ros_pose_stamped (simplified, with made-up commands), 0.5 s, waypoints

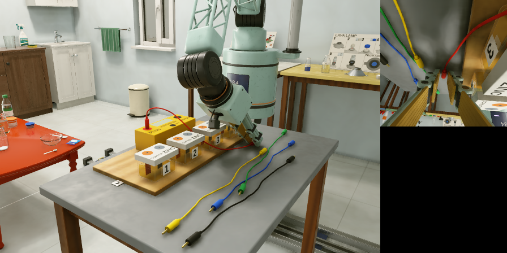R 690 352 28, -70 13 -70, -19 -98 0, 21. Camera 1572 746 388, -77 -55 -32, -59 81 0
pose: {position: {x: 0.6905, y: 0.3516, z: 0.0280}, orientation: {x: -0.918, y: 0.088, z: 0.384, w: 0.035}}
gripper: {position: 0.0210}

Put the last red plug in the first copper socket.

pose: {position: {x: 0.6908, y: 0.3516, z: 0.0282}, orientation: {x: -0.921, y: 0.087, z: 0.378, w: 0.035}}
gripper: {position: 0.0000}
